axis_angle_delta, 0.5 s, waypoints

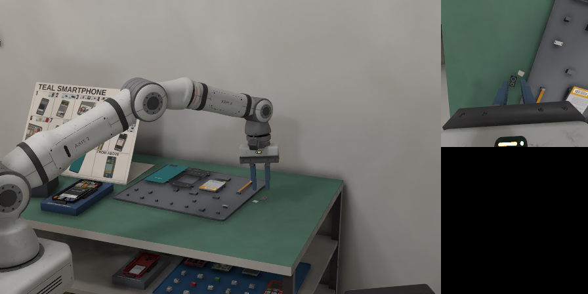R 684 -388 845, -5 -8 -100, -30 95 -6, 26. Base. Camera -952 -996 1539, 87 39 -31, 41 -91 -1

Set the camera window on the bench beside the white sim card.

position: -1.4 1.1 -0.2; rotation: -0.15 0.30 0.94 35.9
base: 0.0 0.0 0.0
